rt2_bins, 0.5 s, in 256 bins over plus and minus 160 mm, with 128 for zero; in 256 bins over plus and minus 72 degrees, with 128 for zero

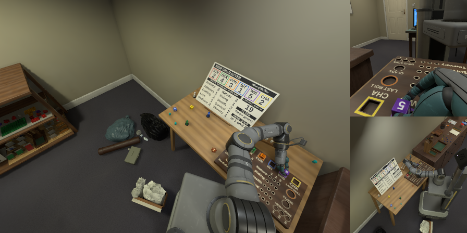R 352 -288 791, -39 -60 -70, -85 53 1, 9, tips 12 23 104, 13 53 105, 5 37 53. Base. Camera 11 181 1484, 58 19 -80, 31 -95 0

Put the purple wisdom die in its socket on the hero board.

0 128 128 124 128 128 128 255 129 128 128 128 128 128 128 128 128 128 128 128
